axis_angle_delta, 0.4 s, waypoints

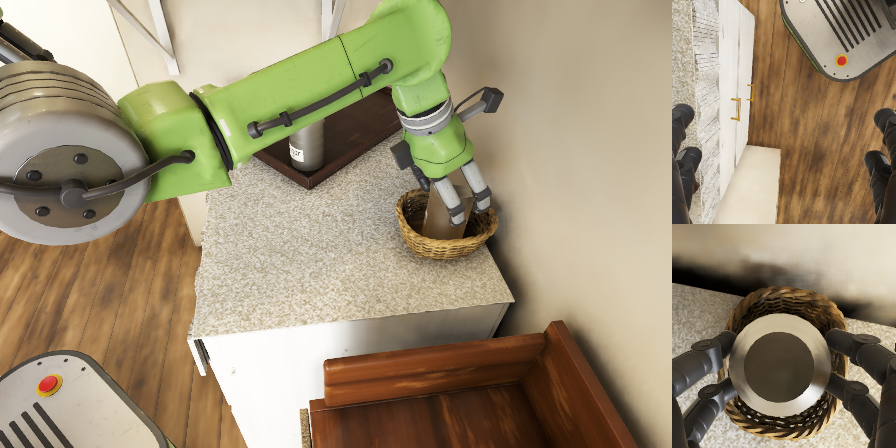R 659 -411 690, 36 -22 -91, -53 -85 0, 63, tips 19 -41 146, 18 38 146, -18 37 146, -18 -39 146. L 318 18 824, 0 -4 -100, -78 63 -3, 126, tips 18 74 147, 18 -74 147, -18 -74 147, -18 74 147. Camera 206 -550 1076, 56 43 -71, 61 -80 0

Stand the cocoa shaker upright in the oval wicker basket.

right position: -2.2 1.3 1.6; rotation: 0.00 1.00 0.00 0.6; gripper: 9.8; thumb: -0.1 -1.6 0.0; index: 0.0 1.9 0.0; middle: 0.0 2.0 0.0; ring: 0.0 -1.8 0.0
left position: 0.0 0.0 0.0; rotation: -0.55 -0.83 -0.03 0.1
